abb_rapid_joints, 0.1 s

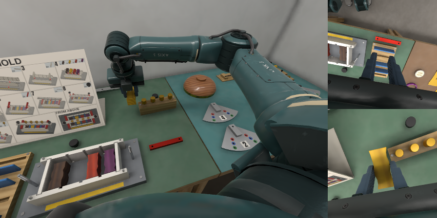R joints 91 36 -89 97 -107 90 -98, 538 -170 128, 29 -12 -95, -37 -93 1, 32. L joints 146 73 -122 124 -66 99 34, 327 309 243, 1 0 -100, 27 96 0, 24. Torso joints 394. Base. Camera 99 -44 466, 61 -39 -69, -53 -85 0
T_ROB_R: MoveAbsJ [91.3,36.1,-88.6,96.6,-107.2,89.8,-97.9], vmax, fine, tool0;
T_ROB_R: g_MoveTo 31.8;
T_ROB_L: MoveAbsJ [146.0,72.8,-122.3,124.4,-65.5,99.4,33.5], vmax, fine, tool0;
T_ROB_L: g_MoveTo 23.7;
Set_torso [393.7];
Set_base [0.0,0.0,0.0];

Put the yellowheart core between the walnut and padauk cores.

T_ROB_R: MoveAbsJ [91.6,30.5,-88.0,101.4,-106.2,93.0,-89.5], vmax, fine, tool0;
T_ROB_R: g_MoveTo 0.0;
Set_base [-0.1,0.2,0.0];
